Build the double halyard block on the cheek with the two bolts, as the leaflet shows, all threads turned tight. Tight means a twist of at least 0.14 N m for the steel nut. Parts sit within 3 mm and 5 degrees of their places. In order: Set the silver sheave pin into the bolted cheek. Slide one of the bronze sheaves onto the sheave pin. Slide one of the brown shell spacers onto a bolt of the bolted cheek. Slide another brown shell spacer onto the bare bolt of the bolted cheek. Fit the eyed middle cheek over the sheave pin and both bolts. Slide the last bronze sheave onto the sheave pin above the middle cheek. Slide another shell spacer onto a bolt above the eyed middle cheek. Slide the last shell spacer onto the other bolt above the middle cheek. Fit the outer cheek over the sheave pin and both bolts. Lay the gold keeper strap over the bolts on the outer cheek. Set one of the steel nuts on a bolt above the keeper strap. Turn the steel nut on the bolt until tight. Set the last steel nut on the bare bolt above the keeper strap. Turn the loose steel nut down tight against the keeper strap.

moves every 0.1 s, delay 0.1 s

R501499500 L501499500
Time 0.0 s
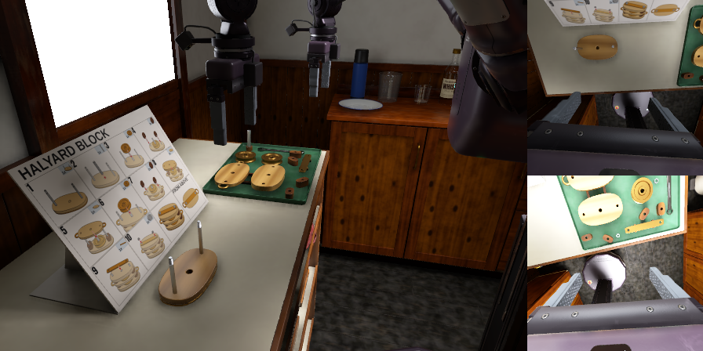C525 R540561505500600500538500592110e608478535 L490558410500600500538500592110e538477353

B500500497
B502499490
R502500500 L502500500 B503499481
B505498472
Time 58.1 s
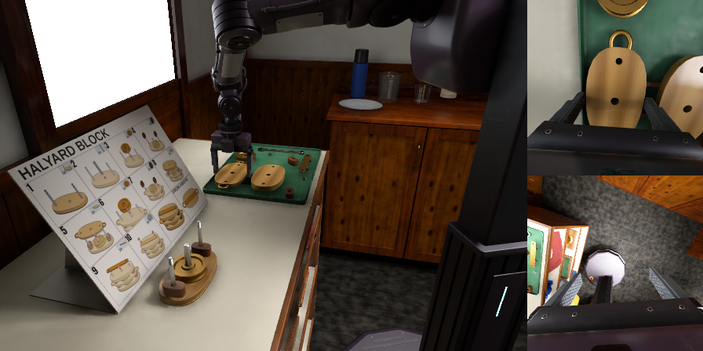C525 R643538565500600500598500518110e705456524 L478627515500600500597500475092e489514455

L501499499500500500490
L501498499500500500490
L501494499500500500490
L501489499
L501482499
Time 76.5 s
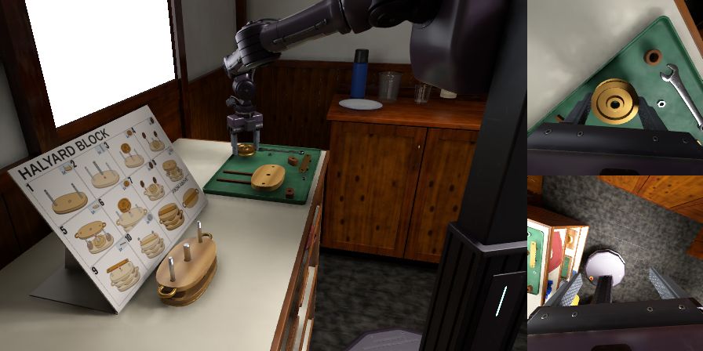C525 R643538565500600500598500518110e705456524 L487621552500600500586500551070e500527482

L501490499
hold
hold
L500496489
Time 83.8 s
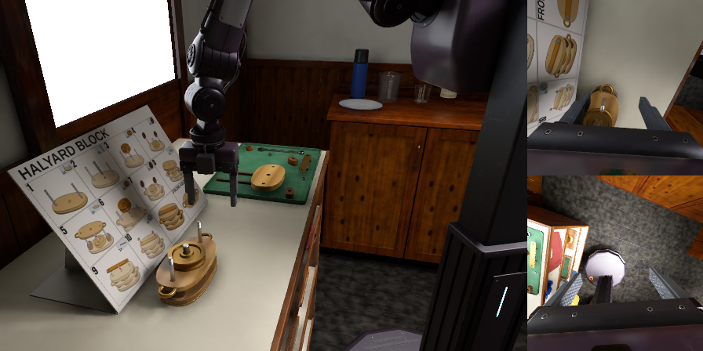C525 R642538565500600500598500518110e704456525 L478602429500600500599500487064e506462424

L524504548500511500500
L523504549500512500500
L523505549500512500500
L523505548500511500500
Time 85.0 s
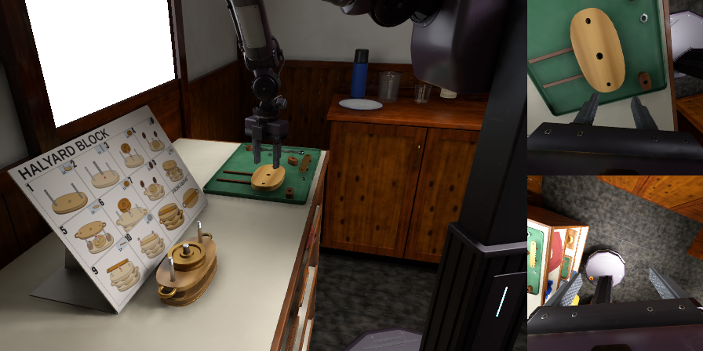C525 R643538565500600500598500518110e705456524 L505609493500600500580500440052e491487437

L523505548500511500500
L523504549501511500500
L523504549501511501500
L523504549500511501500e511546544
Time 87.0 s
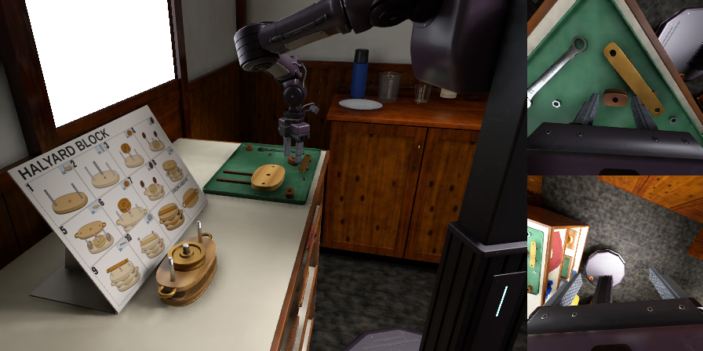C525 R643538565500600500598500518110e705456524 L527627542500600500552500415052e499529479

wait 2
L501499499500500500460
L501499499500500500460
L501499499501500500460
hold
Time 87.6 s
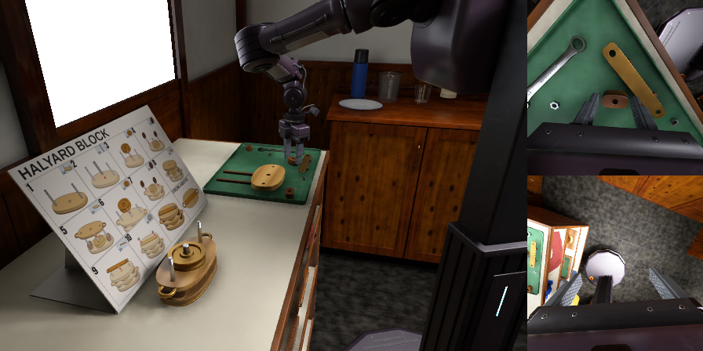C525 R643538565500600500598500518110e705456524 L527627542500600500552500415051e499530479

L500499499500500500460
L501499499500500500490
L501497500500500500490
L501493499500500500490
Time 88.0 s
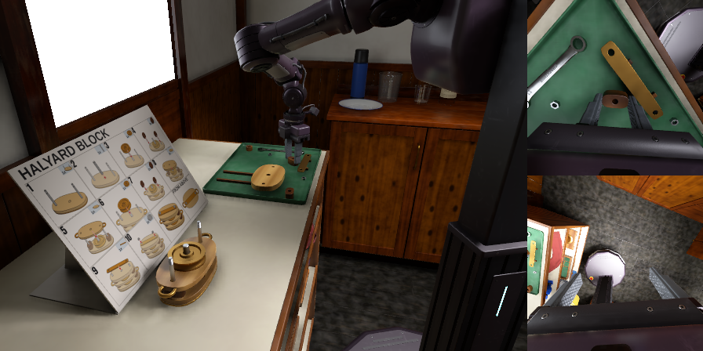C525 R643538565500600500598500518110e705456524 L527627542500600500552500415041e499529479

L501486499
L501480499
L501479499
L500482499
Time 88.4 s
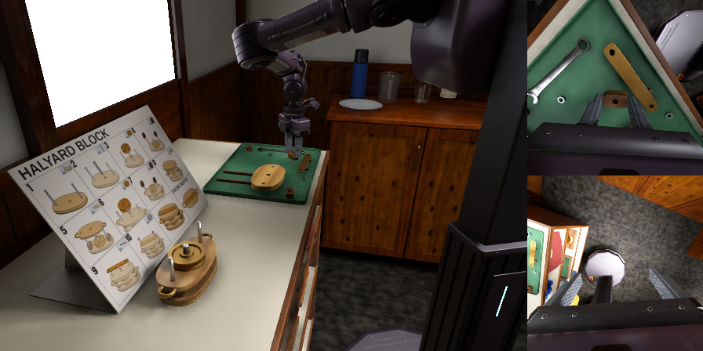C525 R643538565500600500598500518110e705456524 L527619542500600501552501415041e497527478

L500488499
L501494499
hold
hold
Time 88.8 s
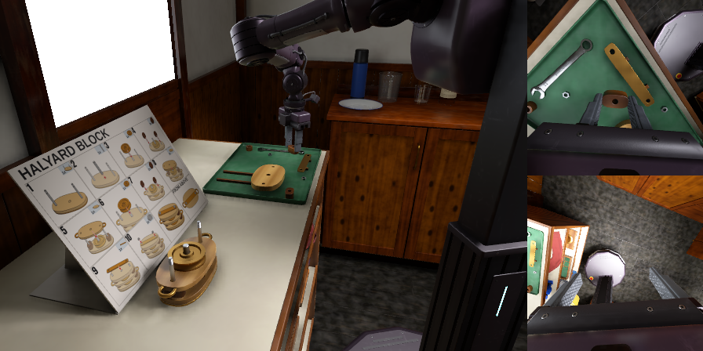C525 R643538565500600500598500518110e705456524 L527616542500600500552500415041e497526477

L497498490500499500500
L492496478500497500500
L486495464500495500500
L482494454500494500500
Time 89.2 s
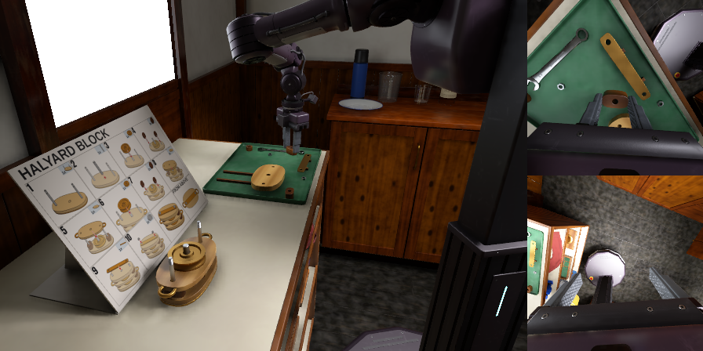C525 R643538565500600500598500518110e705456524 L523615533500600500556500417041e493523469

L480492451500493500500
L480492451500493500500
L481492450500493500500
L481492450500493499500
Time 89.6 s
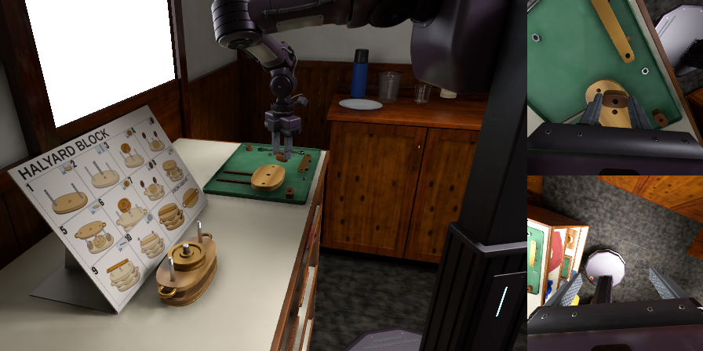C525 R643538565500600500598500518110e705456524 L515613514500600501563501423041e489514455

L481492451500494499500
L480493450500494500500
L480493450500493500500
L481492450500493500500e513464470
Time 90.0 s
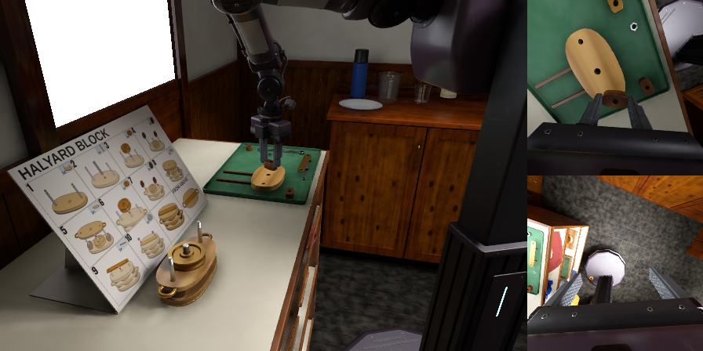C525 R643538565500600500598500518110e705456524 L505609490500600501572500430041e491491434

L481492450500493500500e516467472
L480492451500493500500e517468477
L480492450500493500500e519471479
L480492450500493500500
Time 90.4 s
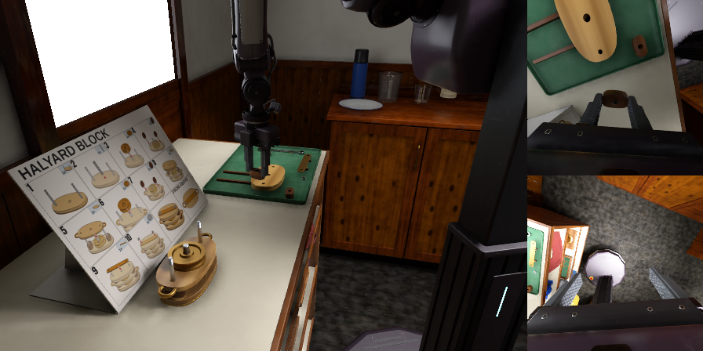C525 R643538565500600500598500518110e705456524 L497606471500600500578500437041e497480425

L481493451500493500500
L480492450500493500500
L480492450500494500500
L480493450500494500500
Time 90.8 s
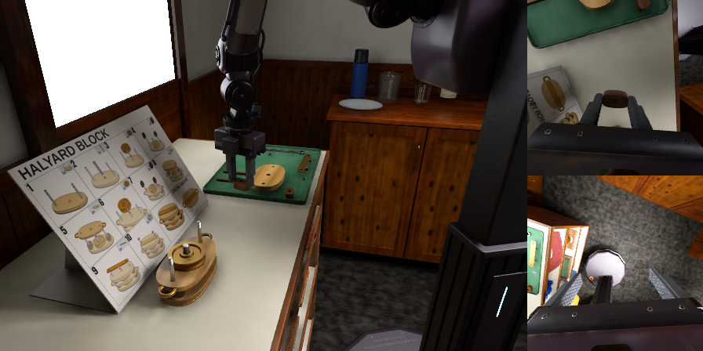C525 R643538565500600500598500518110e704456524 L487603449500600501584500446041e506469417

L480493450500493500500
L480493450500493500500
L480494450500493501500e508498491
L480495450499493501500e505502491
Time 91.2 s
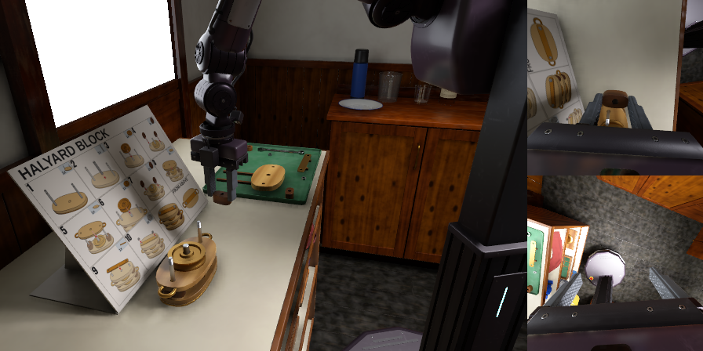C525 R643538565500600500598500518110e704456524 L478600427500600501589500455041e511464414

L481496450499493500500
L481497450500493500500
L480498450500493500500
L480498451500493500500
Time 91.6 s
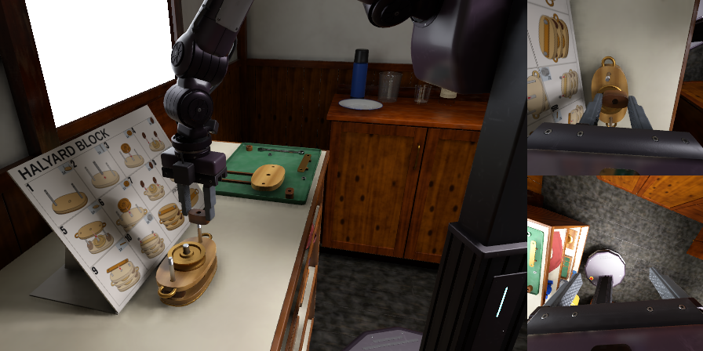C525 R643538565500600500598500518110e704456525 L469599405500600501594500465041e513465411

L482498454500494501500
L484499459500495501500
L490504473499496500500
L496508487
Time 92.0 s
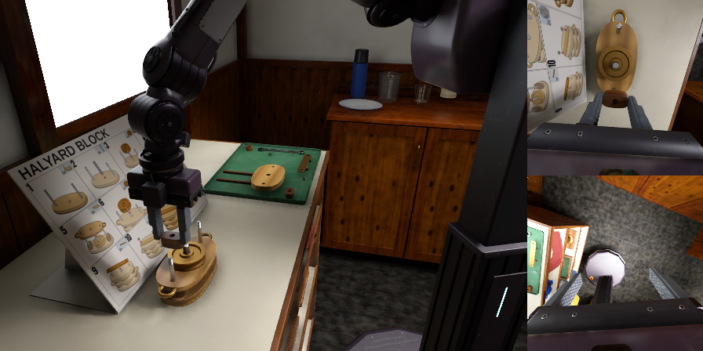C525 R643538565500600500598500518110e704456525 L461600385500600501596500474041e510473408

L500506496
hold
hold
hold
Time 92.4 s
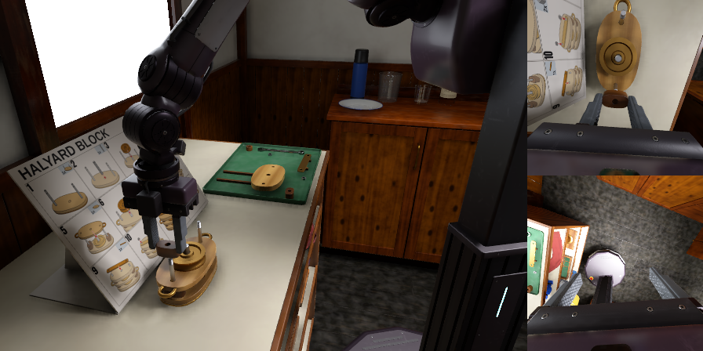C525 R643538565500600500598500518110e704456525 L460601385500600500597500474041e510474407

L501503499
L501507498501499500500
L501508499
L501507500
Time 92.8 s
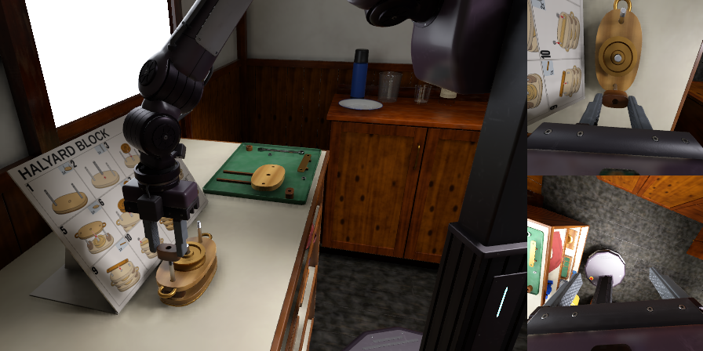C525 R643538565500600500598500518110e704456525 L460604384500600501597500475041e509477407

L502511499
L501517499
L501521499
L501522499
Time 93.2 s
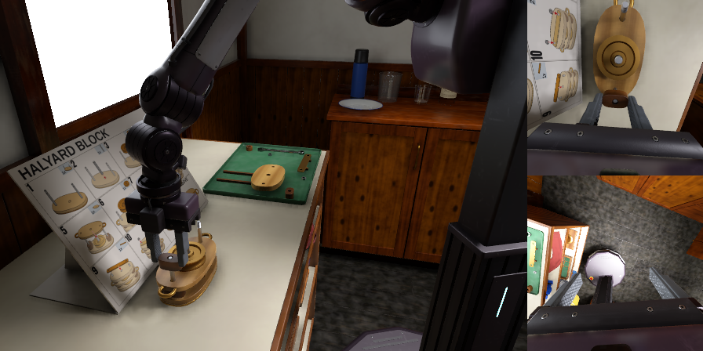C525 R643538565500600500598500518110e704456525 L461611385500600501597500475041e507482406

L501517499
L501510499
L501504499
hold
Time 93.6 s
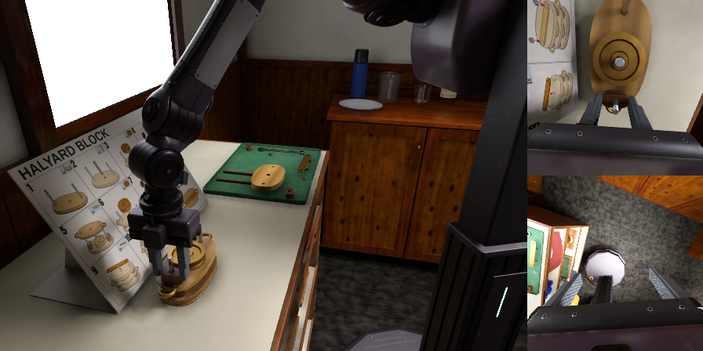C525 R643538565500600500598500518110e704456525 L460616385500600501597500475041e506487406

hold
hold
L500500499500500500500
hold
hold
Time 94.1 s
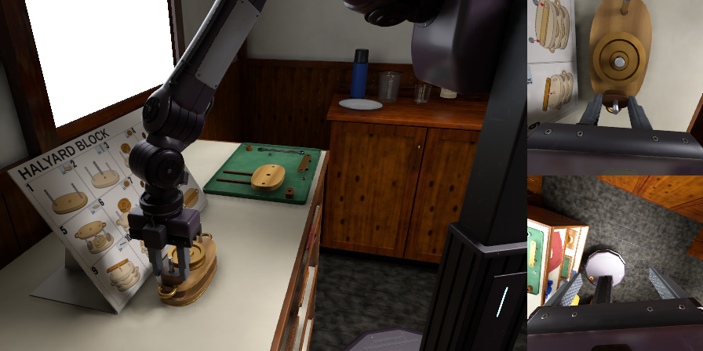C525 R643538565500600500598500518110e704456525 L460616385500600501597500475041e506487406

hold
L501500499500500500510
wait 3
L501499500
L502491500
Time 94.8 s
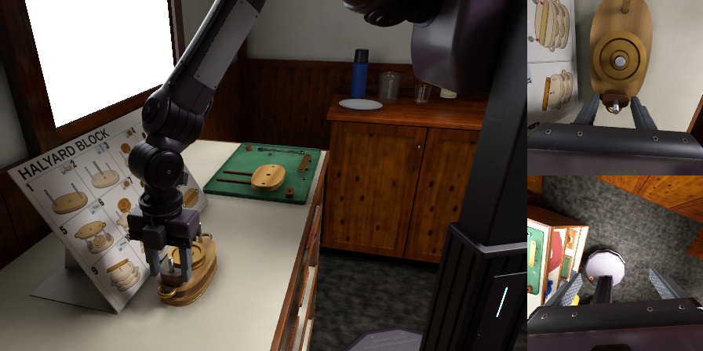C525 R642538565500600500598500518110e704456525 L460616384500600500597500475051e506487406

L502481499
L503468501
L506458505
L513467518
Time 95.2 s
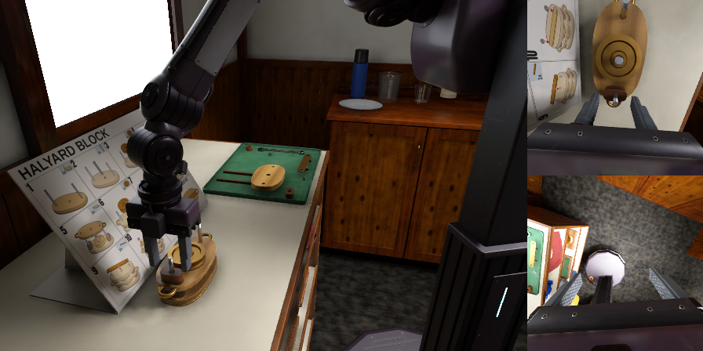C525 R643538565500600500598500518110e704456525 L461606385500600500597500475051e510475407

L522486534
L527498544
L528502544500499500500
L528503544
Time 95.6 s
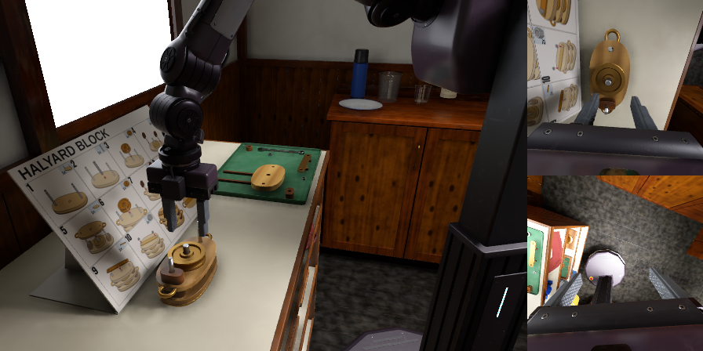C525 R643538565500600500598500518110e704456525 L470600400500600500597500475051e514466409

L529503544501499500500
L529503543501499500500
L529504543500499500483
L528505544500499500500
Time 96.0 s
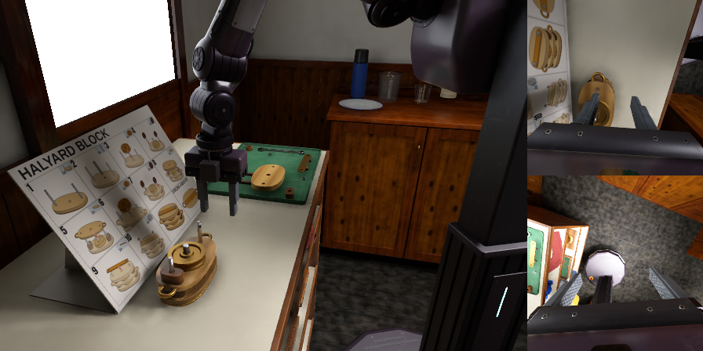C525 R643538565500600500598500518110e704456525 L482602420500600500597501477051e514464410

L528507544
L528508544500499499500e489512503
L528508543
L528508543501499500500
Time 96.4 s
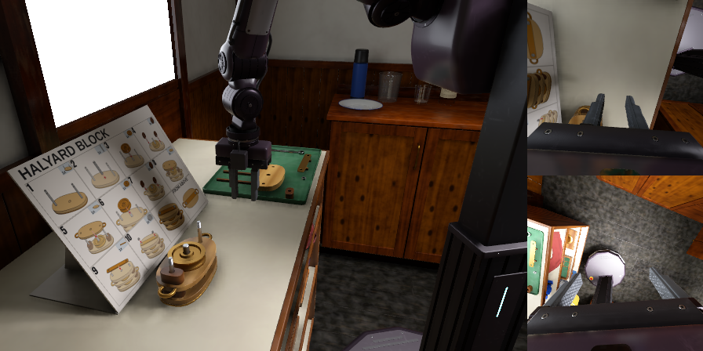C525 R643538565500600500598500518110e704456525 L494605440500600500598500478034e510469412

L528508543
L528508543500499500500
L528509543
L528509544500499500500
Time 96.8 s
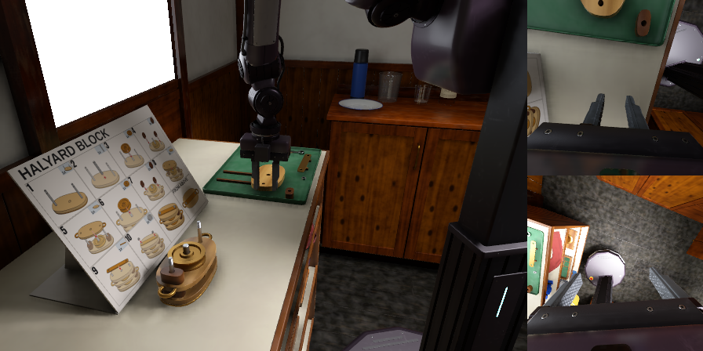C525 R643538565500600500598500518110e704456524 L506609459500600500598500479034e500479419

L527508543
L526508540
L523508535500499500500
L516509523
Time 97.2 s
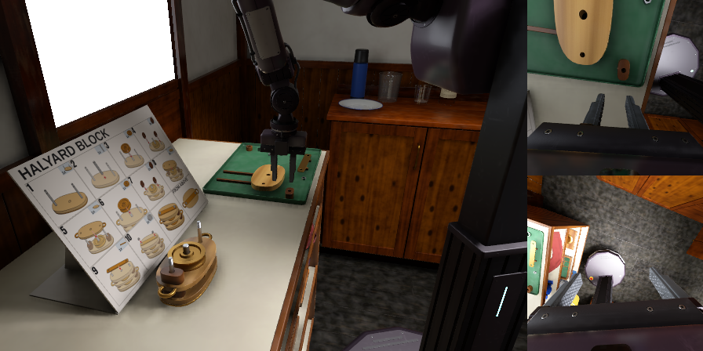C525 R643538565500600500598500518110e704456524 L518613478500600500598500480034e492493431

L508511510
L503508503
hold
hold
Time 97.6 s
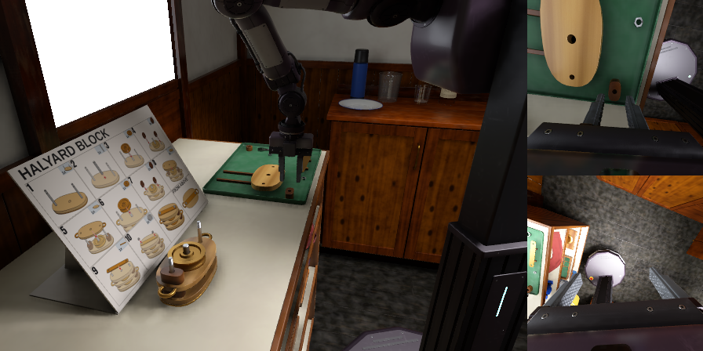C525 R643538565500600500598500518110e705456524 L520617483500600500598500481034e490497435

hold
L501507499
L501515499
L501520499
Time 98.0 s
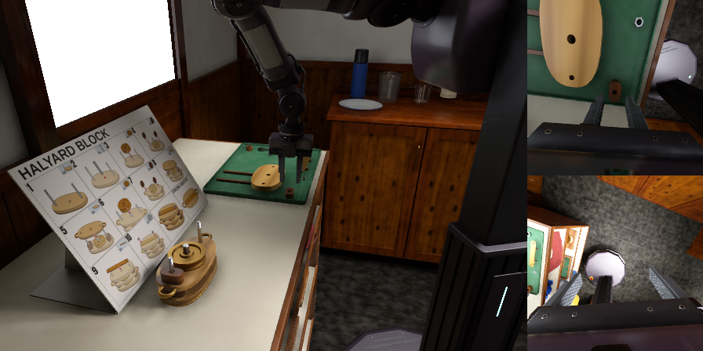C525 R643538565500600500598500518110e705456524 L520620483500600500598500481034e490499437

L501520499
L501517499
L501512499
L501505499
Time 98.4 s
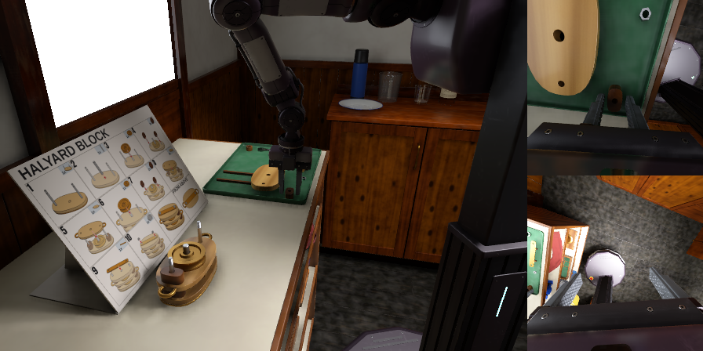C525 R643538565500600500598500518110e705456524 L520628483500600500598500481034e489504441

hold
L501499499
L501499499501500500466
hold
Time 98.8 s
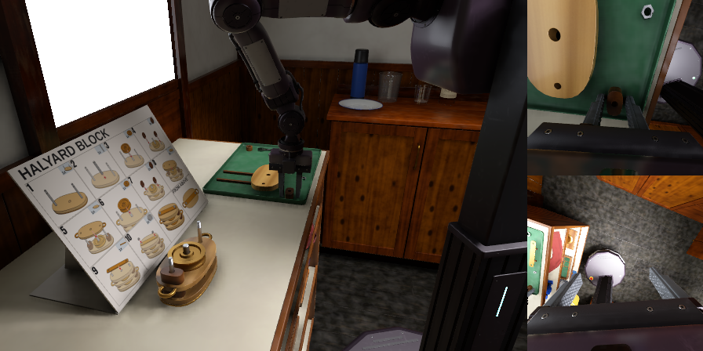C525 R643538565500600500598500518110e705456524 L520629483500600500598500481034e489504441

hold
hold
hold
hold
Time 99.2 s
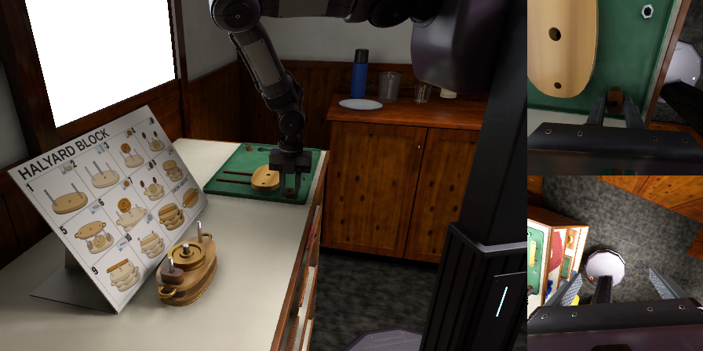C525 R643538565500600500598500518110e705456524 L520629483500600501598500481024e489503441

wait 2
L501497499
L501493499
L501486499
L501480499
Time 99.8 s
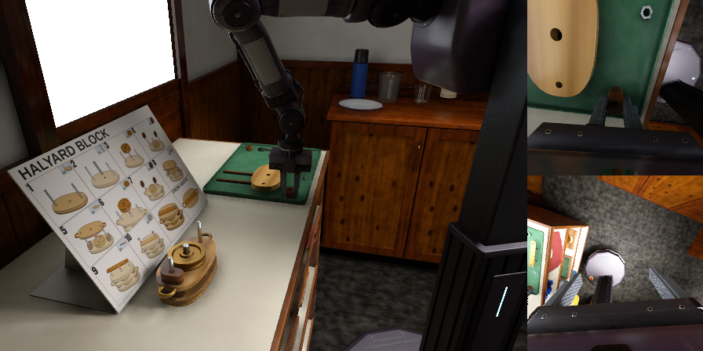C525 R643538565500600500598500518110e705456524 L520627483500600501598500481023e490501439

L501480499
L501483499
L501488499
hold
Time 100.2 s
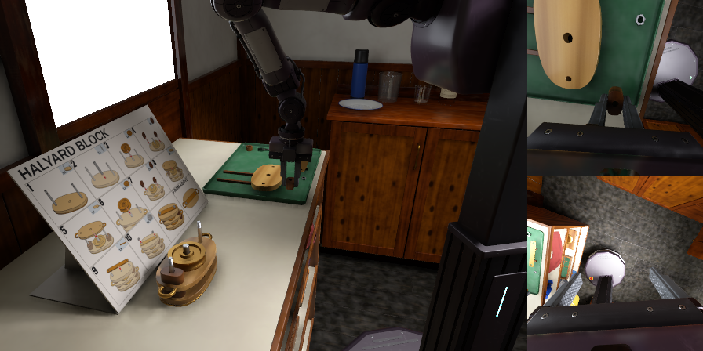C525 R643538565500600500598500518110e705456524 L520619483500600501598500481023e490497436

hold
hold
hold
L495497491500495501500
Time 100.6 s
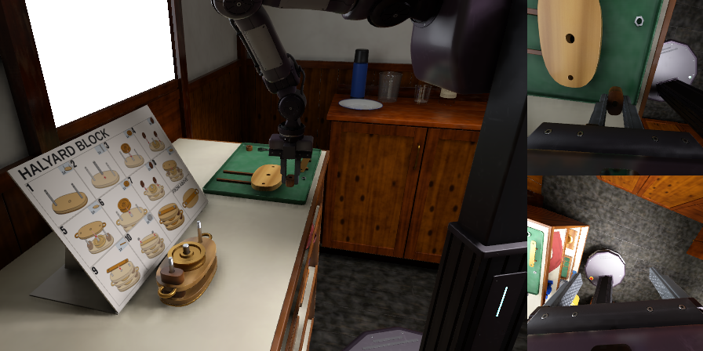C525 R643538565500600500598500518110e704456524 L520618483500600501598500481023e490497436

L487494481500489500500e505487484
L479491470500482500500e510478474
L473489463500477500500e515472470
L471489457500474500500
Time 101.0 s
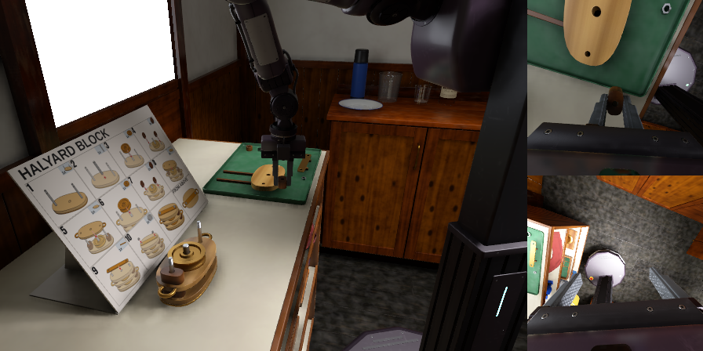C525 R643538565500600500598500518110e705455525 L513616474500600500600500502023e493491429

L470488458500474500500
L469488458500474500500
L469488458500474500500
L469488458500474500500e520483480
